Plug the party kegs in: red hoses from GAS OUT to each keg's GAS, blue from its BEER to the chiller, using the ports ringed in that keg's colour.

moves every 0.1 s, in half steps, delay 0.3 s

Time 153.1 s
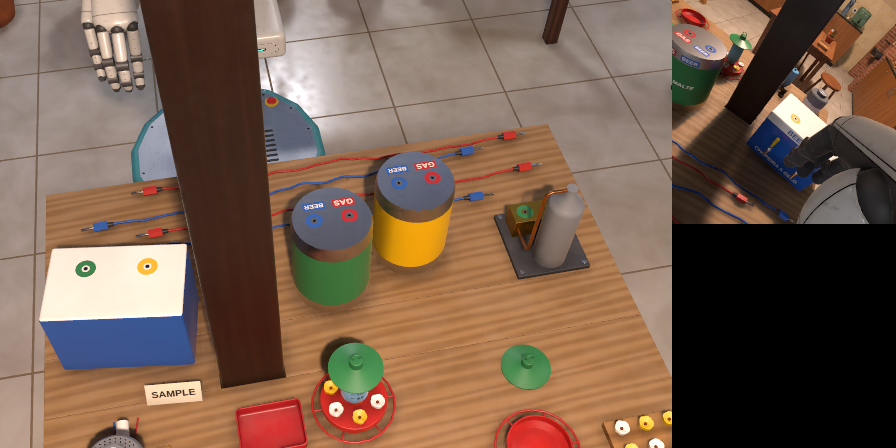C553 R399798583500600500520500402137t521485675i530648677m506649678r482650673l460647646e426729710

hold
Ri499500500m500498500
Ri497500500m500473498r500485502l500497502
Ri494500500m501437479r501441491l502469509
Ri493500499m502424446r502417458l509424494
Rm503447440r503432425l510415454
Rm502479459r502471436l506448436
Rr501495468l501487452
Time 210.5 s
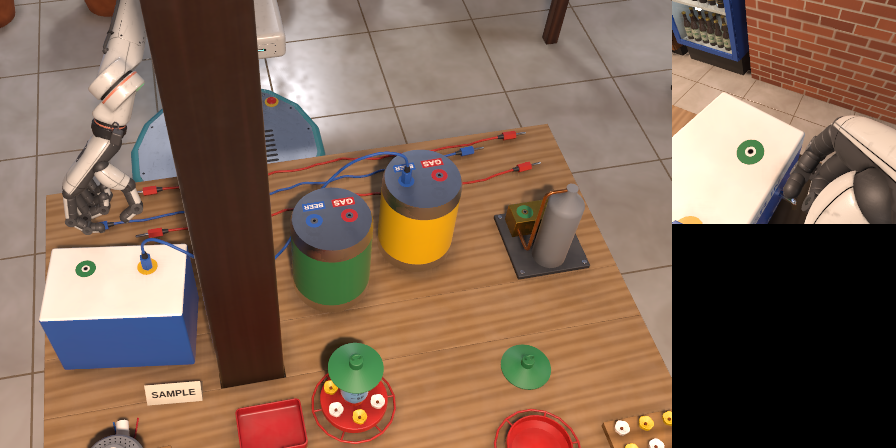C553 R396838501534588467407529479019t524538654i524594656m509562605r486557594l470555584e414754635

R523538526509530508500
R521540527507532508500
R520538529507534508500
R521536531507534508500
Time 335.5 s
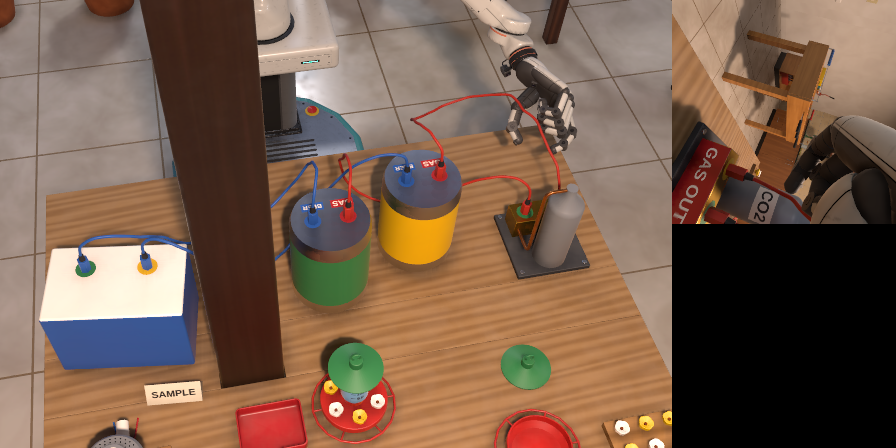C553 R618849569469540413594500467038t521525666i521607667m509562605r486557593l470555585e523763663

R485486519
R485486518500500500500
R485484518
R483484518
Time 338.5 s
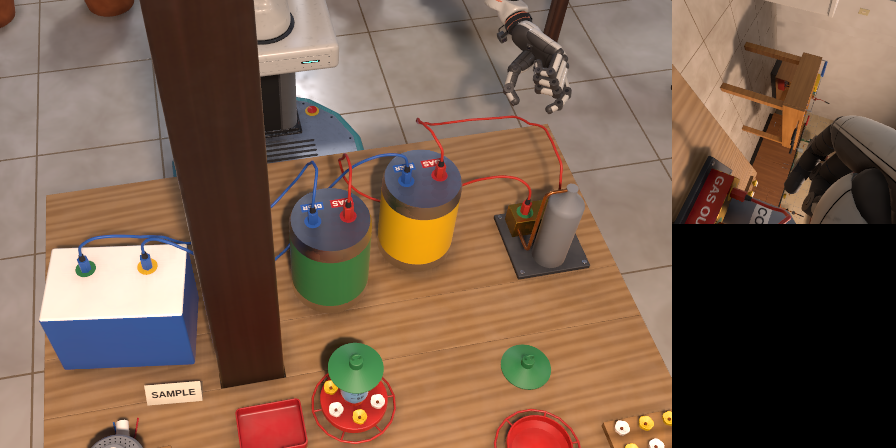C553 R621848601470539413595499468038t521525665i521607667m509562605r486557593l470555585e522758676

R506498519
R502498508
hold
hold
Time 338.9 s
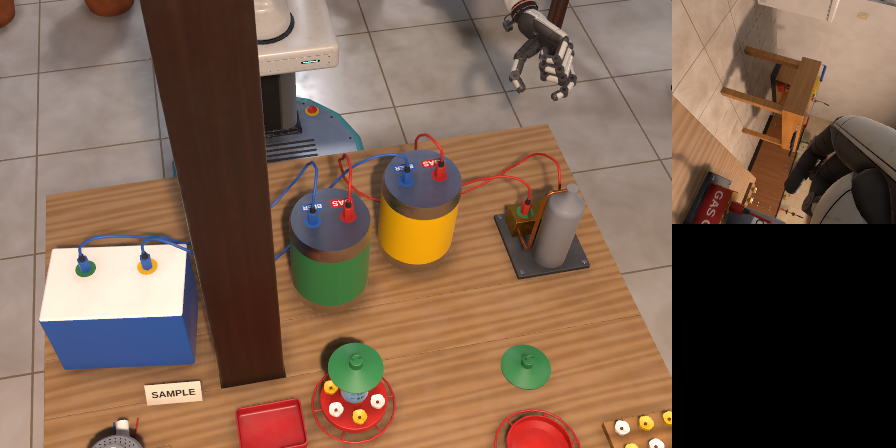C553 R625848611470539413595499468038t521525665i521607667m509562605r486557593l470555585e525761681

hold
hold
hold
hold
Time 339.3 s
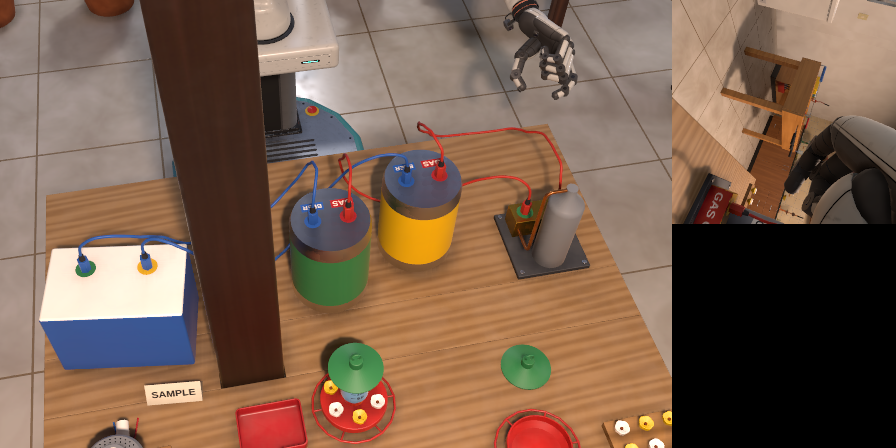C553 R625848611470539413595499468038t521525665i521607667m509562605r486557593l470555585e525761681

hold
hold
hold
hold
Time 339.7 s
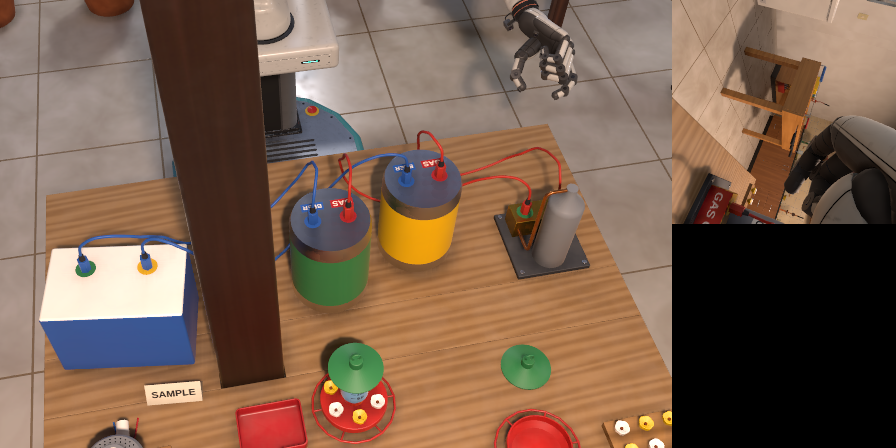C553 R625848611470539413595499468038t521525665i521607667m509562605r486557593l470555585e525761681

hold
hold
hold
hold
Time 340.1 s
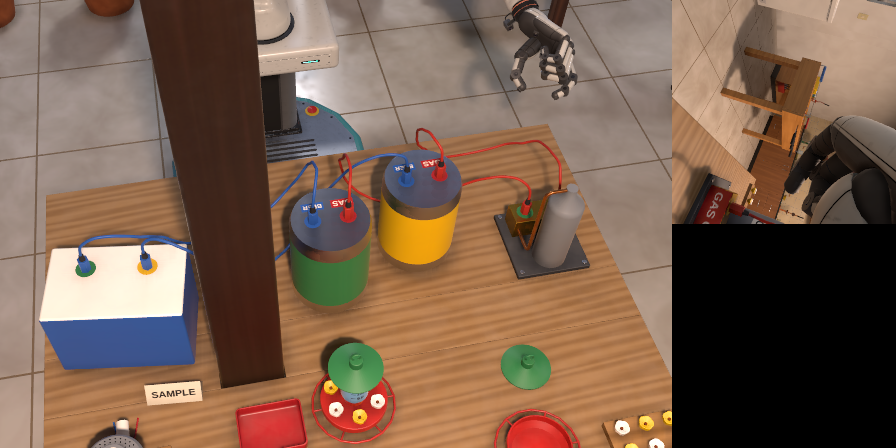C553 R625848611470539413595499468038t521525665i521607667m509562605r486557593l470555585e525761681

hold
hold
hold
hold
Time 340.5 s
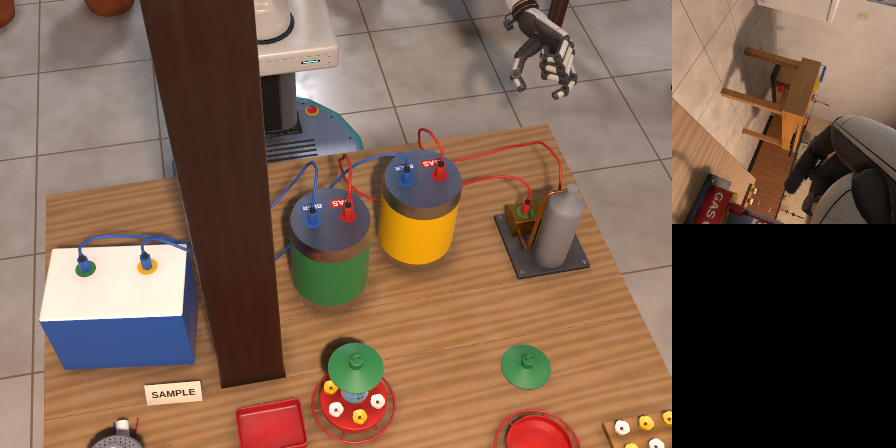C553 R625848611470539413595499468038t521525665i521607667m509562605r486557593l470555585e525761681

hold
hold
hold
hold
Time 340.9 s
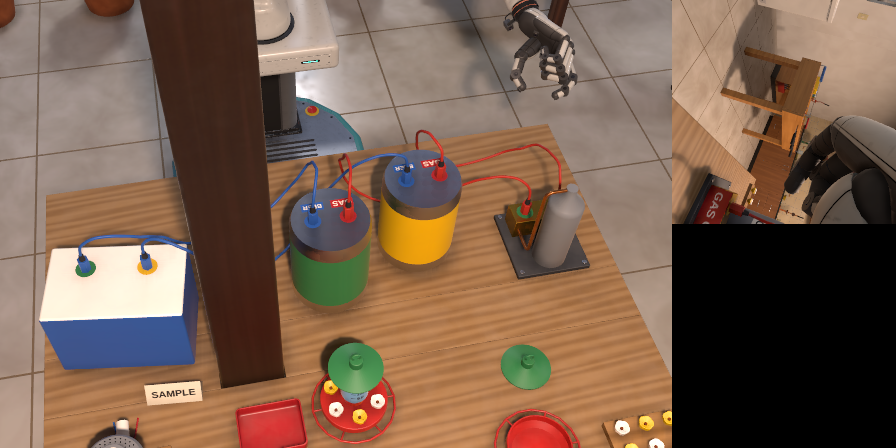C553 R625848611470539413595499468038t521525665i521607667m509562605r486557593l470555585e525761681

hold
hold
hold
hold
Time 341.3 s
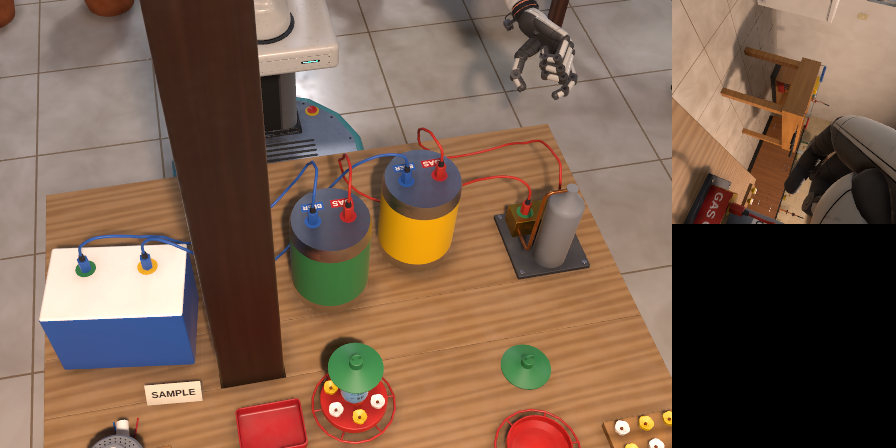C553 R625848611470539413595499468038t521525665i521607667m509562605r486557593l470555585e525761681

hold
hold
hold
hold
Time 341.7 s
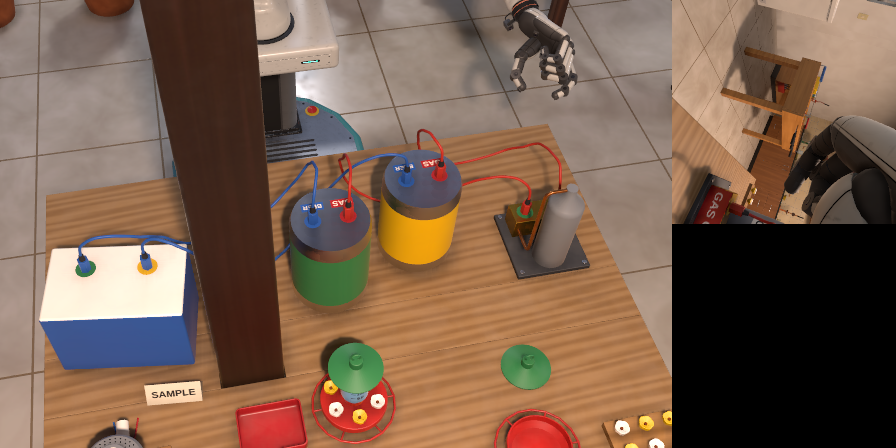C553 R625848611470539413595499468038t521525665i521607667m509562605r486557593l470555585e525761681

done
